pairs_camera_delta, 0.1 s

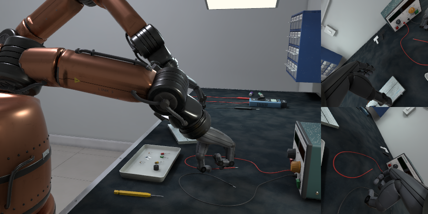R 117 138 638, 4 97 24, 94 -12 33, 9, tips 15 24 91, 14 55 92, 6 37 62, -8 33 55. L 73 8 838, 1 97 23, -99 4 -15, 75, tips 12 4 105, 18 -83 105, 3 -83 106, -11 -84 102. Camera 301, -1 -97 -24

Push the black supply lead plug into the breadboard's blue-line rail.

R: position x=+0 y=+1 z=+1 rotation rx=+0.0 ry=+0.5 rz=+0.1 grip=-1 thumb thumb_x=+0 thumb_y=+0 thumb_z=+0 index index_x=+0 index_y=-1 index_z=+0 middle middle_x=+0 middle_y=+0 middle_z=+1 ring ring_x=+0 ring_y=+0 ring_z=+0 | L: grip=+1 thumb thumb_x=+0 thumb_y=+0 thumb_z=+0 index index_x=+0 index_y=-1 index_z=+0 middle middle_x=+0 middle_y=+0 middle_z=+0 ring ring_x=+0 ring_y=+0 ring_z=+0
